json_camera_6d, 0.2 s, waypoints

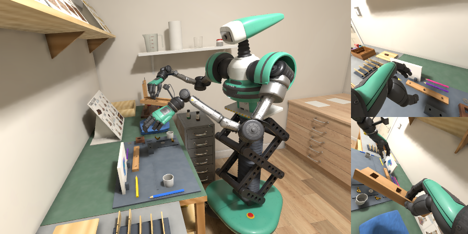R -131 -124 1294, -9 99 8, -57 1 -82, 2, tips 15 39 123, 22 56 125, 8 57 125, -9 40 59, -20 38 54. L -118 49 968, -47 70 54, 59 -21 78, 56, tips 15 -11 124, 23 -82 125, 6 -83 125, -10 -40 66, -21 -39 60. Base. Camera 1315, -8 -94 -34
{"right": {"position": [-0.131, -0.124, 1.294], "rotation": [0.818, 0.120, -0.562, -0.567, 0.009, -0.824], "gripper": 0.002, "thumb": [0.015, 0.039, 0.123], "index": [0.022, 0.056, 0.125], "middle": [0.008, 0.057, 0.125], "ring": [-0.009, 0.040, 0.059], "little": [-0.020, 0.038, 0.054]}, "left": {"position": [-0.118, 0.049, 0.968], "rotation": [-0.659, -0.682, 0.318, 0.590, -0.206, 0.781], "gripper": 0.056, "thumb": [0.015, -0.011, 0.124], "index": [0.023, -0.082, 0.125], "middle": [0.006, -0.083, 0.125], "ring": [-0.010, -0.040, 0.066], "little": [-0.021, -0.039, 0.060]}, "base": [0.000, 0.000, 0.000]}

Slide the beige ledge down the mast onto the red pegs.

{"right": {"position": [-0.132, -0.125, 1.294], "rotation": [0.818, 0.118, -0.563, -0.568, 0.007, -0.823], "gripper": 0.000, "thumb": [0.019, 0.066, 0.110], "index": [0.020, 0.041, 0.118], "middle": [0.006, 0.047, 0.121], "ring": [-0.010, 0.040, 0.058], "little": [-0.020, 0.039, 0.055]}, "left": {"position": [-0.118, 0.049, 0.969], "rotation": [-0.659, -0.681, 0.319, 0.590, -0.205, 0.781], "gripper": 0.056, "thumb": [0.015, -0.011, 0.124], "index": [0.023, -0.082, 0.125], "middle": [0.006, -0.083, 0.125], "ring": [-0.010, -0.041, 0.066], "little": [-0.021, -0.039, 0.060]}, "base": [0.003, -0.004, -0.039]}
